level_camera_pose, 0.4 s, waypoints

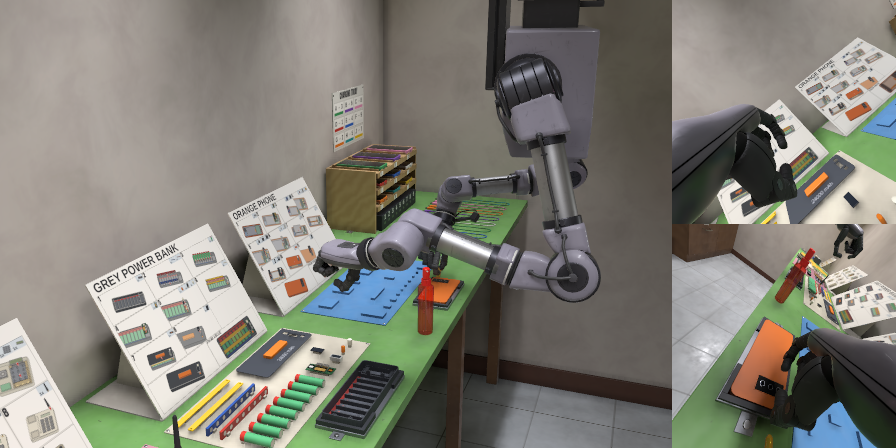R 272 718 1834, 0 100 1, -54 0 -84, 14, tips 15 26 109, 23 67 110, 5 43 71, -11 41 62, -27 38 57. L -26 555 1387, -39 87 31, 68 50 -53, 10, tips 16 -29 108, 22 -64 110, 5 -43 74, -11 -40 66, -27 -37 59. Base. Camera 758, -1 30 96, 100 2 0
R568680709500600501446500416014t500500500i500500500m500500500r500500500l500500500 L493639597461587531568550447010t500500500i500500500m500500500r500500500l500500500 B500500500

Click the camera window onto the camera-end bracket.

R562663710500600500446500416028t500491500i501509500m500500503r500500504l500500502 L493639597461587531568550447011t500501500l500499500
